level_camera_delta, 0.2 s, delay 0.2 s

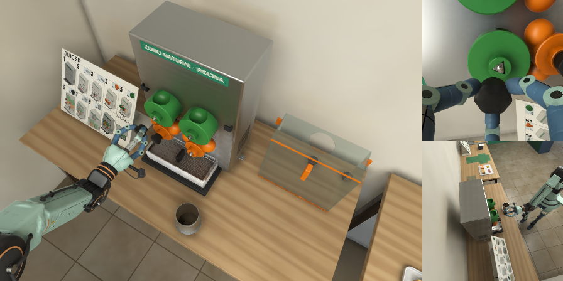R -217 773 519, 48 2 88, -55 79 28, 33, tips 0 -24 146, 21 13 146, -22 12 146. Base. Camera 1095, 2 84 54, 100 -2 0

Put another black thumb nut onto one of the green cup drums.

R511512520499502490485t500525487i468483480m531480479 B500500500
